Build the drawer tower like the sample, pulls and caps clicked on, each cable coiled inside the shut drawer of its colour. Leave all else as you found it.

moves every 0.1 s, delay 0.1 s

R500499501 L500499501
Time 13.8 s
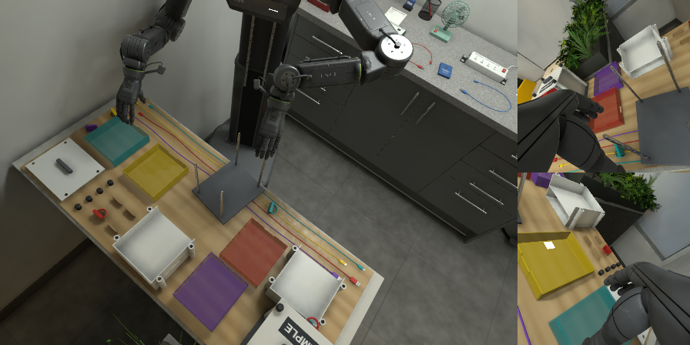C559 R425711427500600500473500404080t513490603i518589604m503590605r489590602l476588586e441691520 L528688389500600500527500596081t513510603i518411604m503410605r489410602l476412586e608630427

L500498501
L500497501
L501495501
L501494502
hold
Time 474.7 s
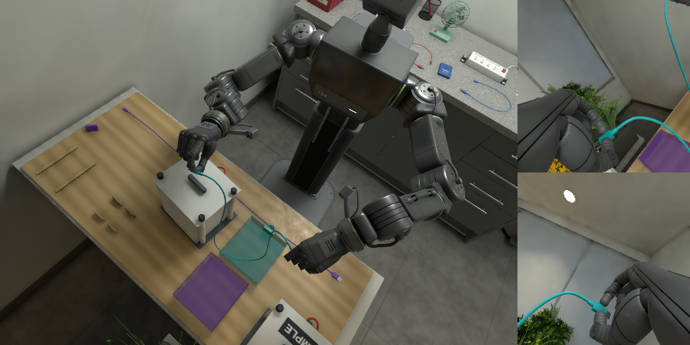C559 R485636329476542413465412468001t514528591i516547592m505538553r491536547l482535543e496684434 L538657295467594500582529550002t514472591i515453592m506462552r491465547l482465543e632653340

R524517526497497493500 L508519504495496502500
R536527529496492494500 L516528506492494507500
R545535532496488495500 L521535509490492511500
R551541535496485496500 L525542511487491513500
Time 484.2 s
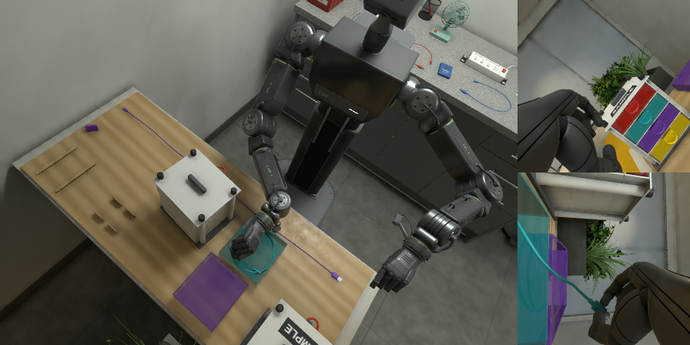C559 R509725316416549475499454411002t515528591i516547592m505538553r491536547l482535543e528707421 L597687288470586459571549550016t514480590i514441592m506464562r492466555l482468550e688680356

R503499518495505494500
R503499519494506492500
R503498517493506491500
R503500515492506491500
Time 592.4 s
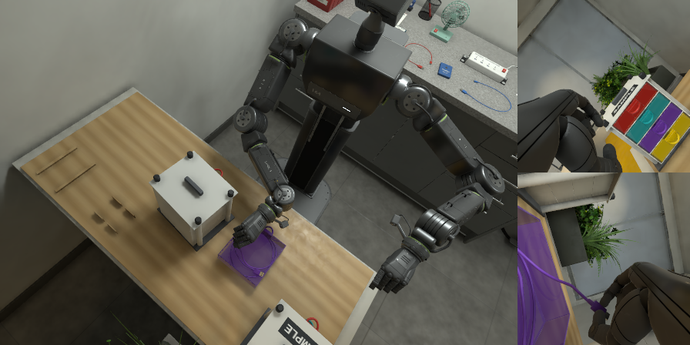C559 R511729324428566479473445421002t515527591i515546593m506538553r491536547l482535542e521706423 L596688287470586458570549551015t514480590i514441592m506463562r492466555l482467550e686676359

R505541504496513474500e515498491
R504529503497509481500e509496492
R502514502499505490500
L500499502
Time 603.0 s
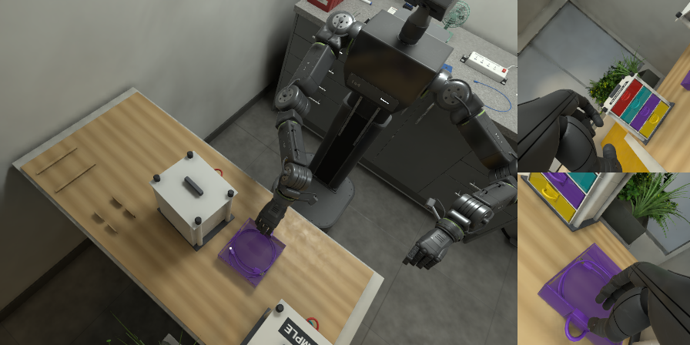C559 R540729337500600500444500417018t512524604i517555606m503555606r489556602l477558592e554689433 L621688302467586461574550546015t514480590i514441592m506463562r492466555l482467550e717676366

hold
Re495491499
R501498502e489483499
Re485475499
R500499502e486472498
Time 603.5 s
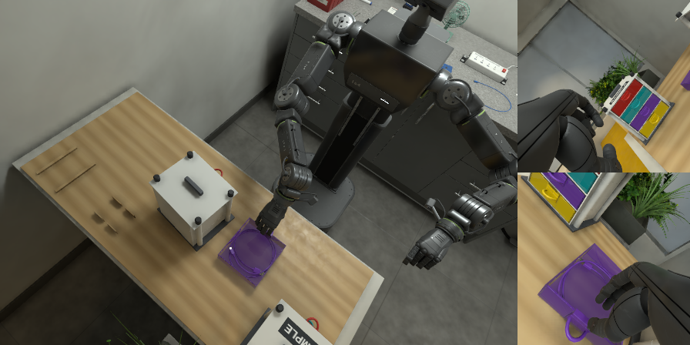C559 R540729337500600500444499417019t512524604i517555606m503555606r489556602l477558592e552687433 L621688302467586461574550546015t514480590i514441592m506463562r492466555l482467550e717676366

Re489471496
Re492470495
R499499503e494469495
Re498469492
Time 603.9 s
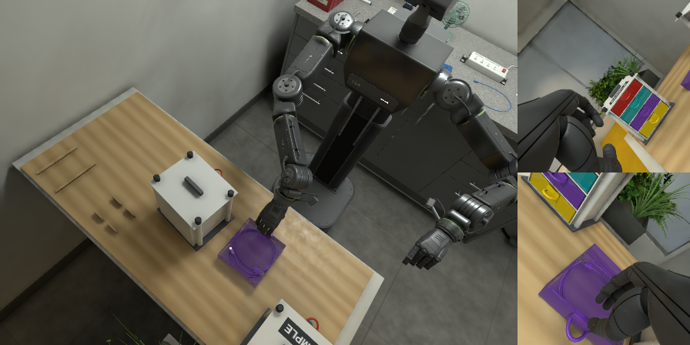C559 R540729337499600500444499417019t512524604i517555606m503555606r489556602l477558592e547677432 L621688302467586461574550546015t514480590i514441592m506463562r492466555l482467550e717676366

Re501470493
Re505472491
Re509472489
Re512473488
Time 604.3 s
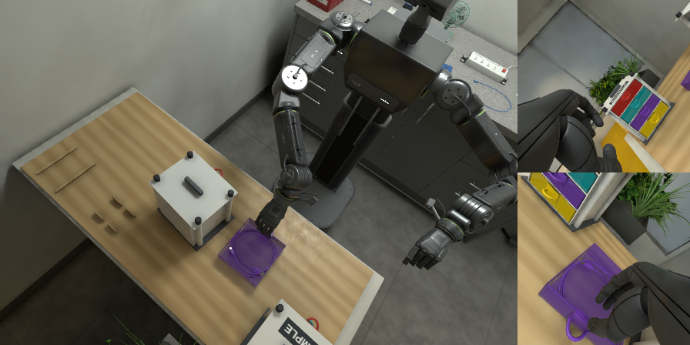C559 R540730337500600499444499417019t512524604i517555606m503555606r489556602l477558592e546666430 L621688302467586461574550546015t514480590i514441592m506463562r492466555l482467550e717676366

Re513477490 Le498501499
R499499503
hold
hold
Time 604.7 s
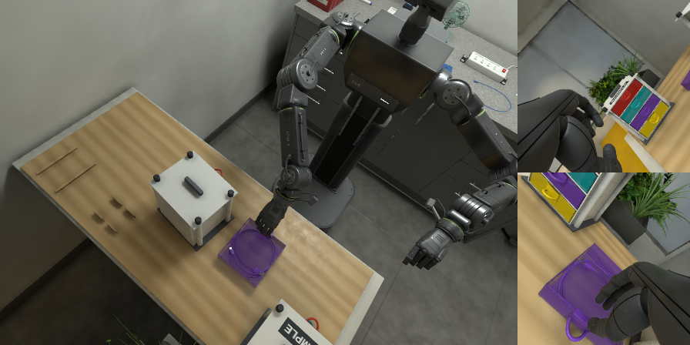C559 R540729337500600499444499417019t512524604i517555606m503555606r489556602l477558592e550657427 L621688302467586461574550546015t514480590i514441592m506463562r492466555l482467550e717676366

hold
hold
hold
R501503502
R500508502
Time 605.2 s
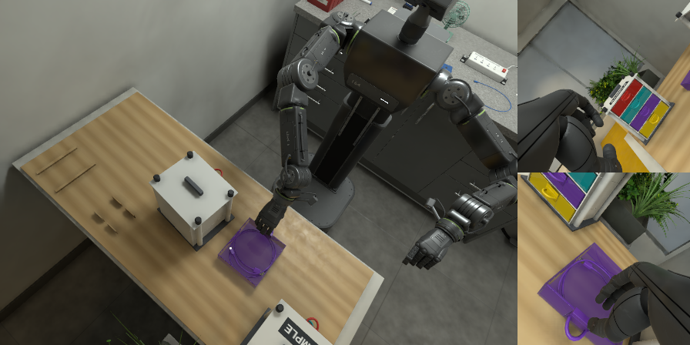C559 R540729337500600500444500417019t512524604i517555606m503555606r489556602l477558592e550657427 L621688302467586461574550546015t514480590i514441592m506463562r492466555l482467550e717676366

R500516502
R500522501e505527498
R501524501e505531499
R500523502e505530500
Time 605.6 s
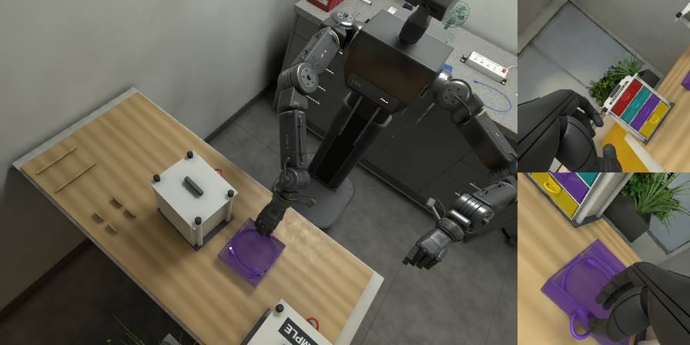C559 R540734337500600500444500417019t512524604i517555606m503555606r489556602l477558592e551661427 L621688302467586461574550546015t514480590i514441592m506463562r492466555l482467550e717676366

R500517503500500500500e505523499
R500511503
R500505502
hold
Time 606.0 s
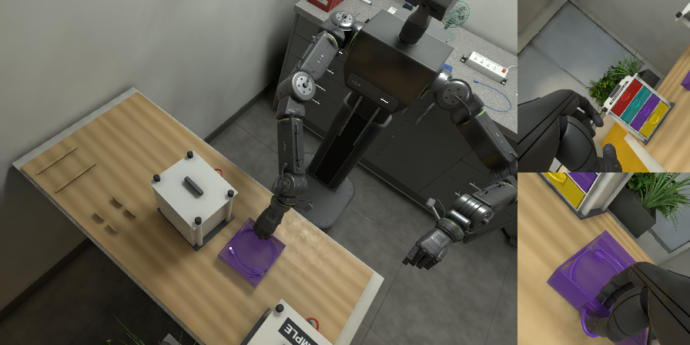C559 R540741337500600500444500417017t512526604i517555606m503555606r489556602l477558592e552670427 L621688302467586461574550546015t514480590i514441592m506463562r492466555l482467550e717676366

R501501502
Rt501501501i500496500m500496500r500497500l500497500
Rt501503501i500494500m500494500r500494500l500494500
Rt501503501i500494500m500494500
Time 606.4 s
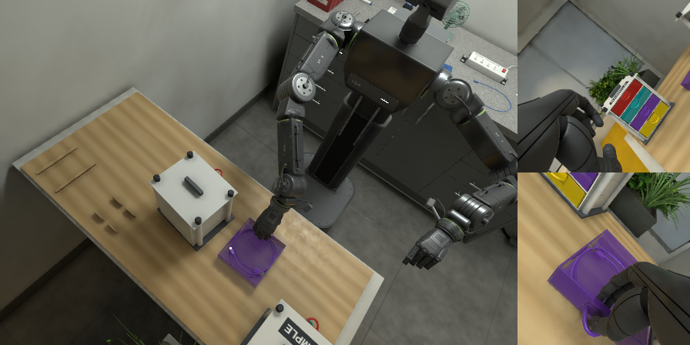C559 R540742337500600500444500417015t512526604i517554606m503554606r489555602l477557592e552670427 L621688302467586461574550546015t514480590i514441592m506463562r492466555l482467550e717676366

Rt501505500i500494500m500494500r500494500l500494500
Rt500506500i500496500m500498500r500494500l500494500
Rt500502499i500497499m500498499r500493500l500493500
Rt502516494i500490496m500495497r500497499l501494500
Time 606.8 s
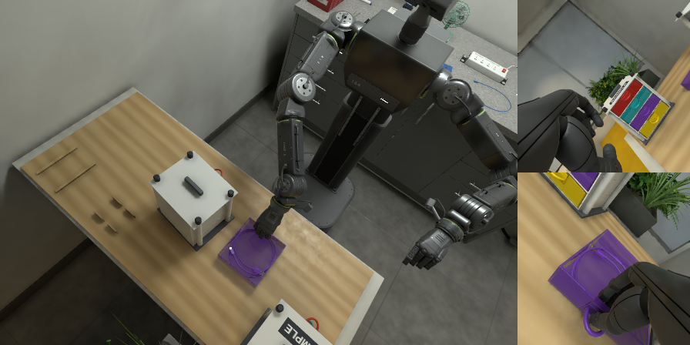C559 R540742337500600500444500417007t512529605i517549606m503549606r489549603l476549592e552670427 L621688302467586461574550546015t514480590i514441592m506463562r492466555l482467550e717676366

Rt504529485i499484492m500491495r501494498
Rt506537478i499480490m501489495r501493497
Rm501490495r501494497
Rt505535479m501489495r501494497
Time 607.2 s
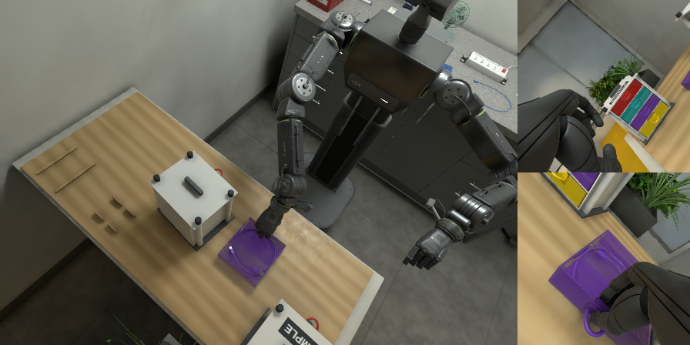C559 R540742337500600500444500417004t513531604i516548605m503548605r489547603l477544592e552670427 L621688302467586461574550546015t514480590i514441592m506463562r492466555l482467550e717676366

Ri500479490
hold
hold
hold
hold
